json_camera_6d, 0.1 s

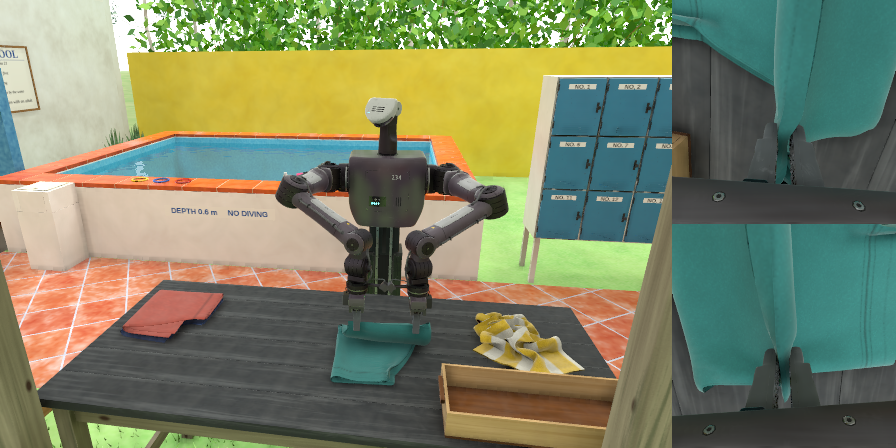R 67 327 1446, 0 96 28, -9 28 -96, 9. L 253 332 1430, 0 96 28, 9 -28 96, 10. Base. Camera 898, -1 -94 -34
{"right": {"position": [0.067, 0.327, 1.446], "rotation": [0.996, 0.022, -0.086, -0.089, 0.280, -0.956], "gripper": 0.009}, "left": {"position": [0.253, 0.332, 1.430], "rotation": [-0.996, -0.022, 0.083, 0.086, -0.281, 0.956], "gripper": 0.010}, "base": [0.000, 0.000, 0.000]}

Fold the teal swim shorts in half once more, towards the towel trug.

{"right": {"position": [0.066, 0.349, 1.434], "rotation": [0.996, 0.021, -0.087, -0.089, 0.293, -0.952], "gripper": 0.007}, "left": {"position": [0.253, 0.353, 1.419], "rotation": [-0.996, -0.022, 0.083, 0.086, -0.293, 0.952], "gripper": 0.007}, "base": [0.000, 0.000, 0.000]}
